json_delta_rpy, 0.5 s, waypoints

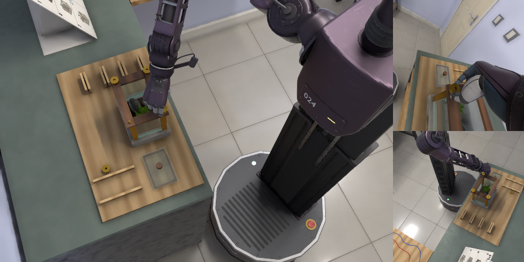R 303 -332 1039, 0 0 -100, 81 58 0, 11, tips 10 22 105, 13 53 105, 6 38 59, -8 34 53, -18 34 48. Base. Camera 592 127 2066, -28 -31 -91, -77 64 2

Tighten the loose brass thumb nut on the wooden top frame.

{"arm": {"position": {"x": -0.3, "y": 0.1, "z": 0.4}, "grip": 0.21, "thumb": {"thumb_x": -5.1, "thumb_y": -2.9, "thumb_z": 0.1}, "index": {"index_x": 5.9, "index_y": 4.5, "index_z": 0.0}, "middle": {"middle_x": 0.0, "middle_y": 0.0, "middle_z": -0.8}, "ring": {"ring_x": 0.0, "ring_y": 0.0, "ring_z": 0.1}, "little": {"little_x": 0.1, "little_y": 0.0, "little_z": 0.0}}, "base": {"forward": -0.2, "left": 0.1, "turn_left": 0.0}}
